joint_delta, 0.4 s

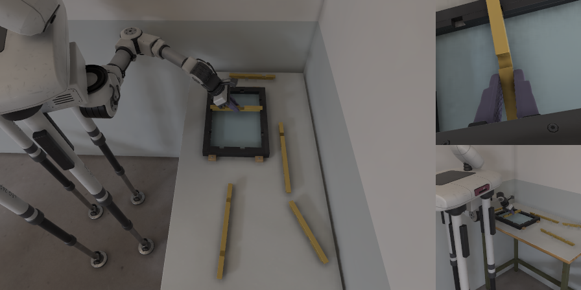R joints -69 88 90 129 116 64 -45, 735 -15 899, 55 -21 -81, -35 -94 1, 15. Torso joints 604. Base. Camera 438 -761 1789, 15 54 -82, 95 -30 -2

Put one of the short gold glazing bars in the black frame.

R502490516500521495494485 B500500500
